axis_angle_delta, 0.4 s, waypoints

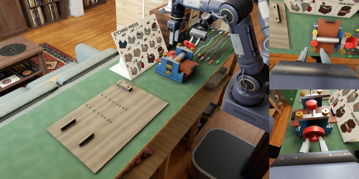R 499 -69 107, -1 77 -64, 100 1 0, 31. L 496 192 251, 0 0 -100, 0 -100 0, 41. Base. Camera -20 1146 773, 49 -59 -64, -76 -64 1

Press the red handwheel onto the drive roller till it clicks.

right position: 0.2 1.5 -5.8; rotation: 0.71 -0.71 0.02 0.4; gripper: 0.0
left position: 0.0 0.0 0.0; rotation: 1.00 0.07 0.00 0.1
base: 0.0 0.0 0.0
